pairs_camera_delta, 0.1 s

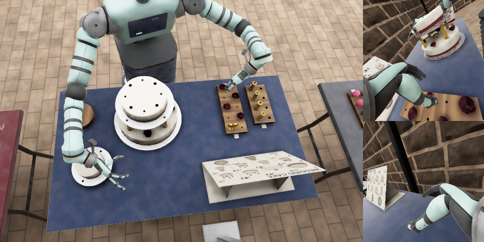R -237 188 945, 79 -5 61, 33 87 -36, 81, tips 13 -1 104, 18 79 105, 3 128 86. L 242 -174 1135, -24 33 91, 67 -63 40, 54, tips 13 -6 105, 18 -72 106, 3 -74 105. Base. Camera 1117, 5 -39 -92

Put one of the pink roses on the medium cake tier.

R: position x=+0 y=+0 z=+0 thumb thumb_x=+0 thumb_y=+0 thumb_z=+0 index index_x=+0 index_y=-1 index_z=+0 middle middle_x=+0 middle_y=+0 middle_z=+0 | L: position x=-8 y=-18 z=+47 rotation rx=-2.6 ry=+7.9 rz=+3.0 grip=-4 thumb thumb_x=+0 thumb_y=-2 thumb_z=+0 index index_x=+0 index_y=+0 index_z=+0 middle middle_x=+0 middle_y=+2 middle_z=+0 | base forward=+0 left=+0 turn_left=+0.0
